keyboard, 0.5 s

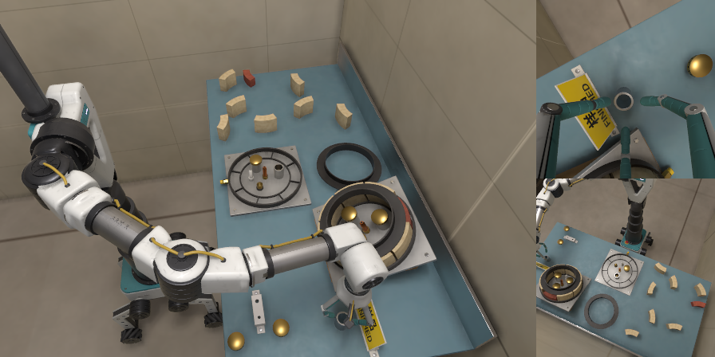R 172 992 317, -1 100 1, -67 -2 74, 54, tips 0 -33 200, 29 17 200, -29 16 199. Base. Camera 1086, -3 78 62, 100 4 0

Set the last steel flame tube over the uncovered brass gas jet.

> f18 s1 e1 x1
